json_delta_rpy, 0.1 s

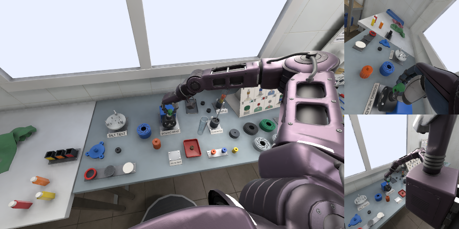R 477 -129 167, 0 0 -100, 50 86 0, 16, tips 12 23 105, 19 51 105, 5 53 106, -8 35 48, -18 35 43. Base. Head -18 52. Camera 122 -26 620, 59 -19 -79, -31 -95 0

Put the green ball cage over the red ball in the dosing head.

{"arm": {"position": {"x": 6.7, "y": 0.0, "z": -4.3}, "grip": 0.01, "thumb": {"thumb_x": 0.0, "thumb_y": 1.0, "thumb_z": -0.5}, "index": {"index_x": 0.8, "index_y": -1.6, "index_z": -0.8}, "middle": {"middle_x": 0.1, "middle_y": -1.0, "middle_z": -0.5}, "ring": {"ring_x": -0.4, "ring_y": 1.1, "ring_z": -1.1}}}
